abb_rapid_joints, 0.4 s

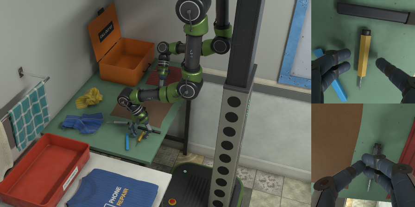R joints 4 -15 91 37 -88 66, 342 -174 58, 6 -1 -100, 24 -97 2, 0, tips 0 -4 144, 12 6 146, -12 6 146. L joints 0 -7 79 1 -111 2, 316 220 26, 0 0 -100, -100 -4 -1, 39, tips 0 29 146, 12 -27 147, -12 -27 147. Torso joints 829. Base. Camera -278 1647 1401, 27 -75 -60, -94 -34 1
T_ROB_R: MoveAbsJ [4.3,-14.7,91.3,37.4,-88.3,65.5], vmax, fine, tool0;
T_ROB_R: g_MoveTo 0.0;
T_ROB_R: Set_thumb [0.0,-4.5,144.3];
T_ROB_R: Set_index [11.5,6.4,146.1];
T_ROB_R: Set_middle [-11.5,6.4,146.1];
T_ROB_L: MoveAbsJ [0.4,-7.1,78.5,1.3,-111.1,2.1], vmax, fine, tool0;
T_ROB_L: g_MoveTo 38.8;
T_ROB_L: Set_thumb [0.0,28.6,145.7];
T_ROB_L: Set_index [11.5,-27.3,146.8];
T_ROB_L: Set_middle [-11.5,-27.3,146.8];
Set_torso [829.4];
Set_base [0.0,0.0,0.0];

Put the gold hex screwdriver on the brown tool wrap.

T_ROB_R: MoveAbsJ [8.7,-15.9,91.5,38.6,-86.7,68.7], vmax, fine, tool0;
T_ROB_R: g_MoveTo 14.3;
T_ROB_R: Set_thumb [0.0,-17.0,145.2];
T_ROB_R: Set_index [11.5,15.7,146.2];
T_ROB_R: Set_middle [-11.5,15.7,146.2];
T_ROB_L: MoveAbsJ [0.2,-8.1,81.6,1.4,-112.7,2.5], vmax, fine, tool0;
T_ROB_L: g_MoveTo 46.5;
T_ROB_L: Set_thumb [0.0,32.0,145.7];
T_ROB_L: Set_index [11.5,-30.8,146.8];
T_ROB_L: Set_middle [-11.5,-30.8,146.8];
Set_base [0.1,0.0,0.0];
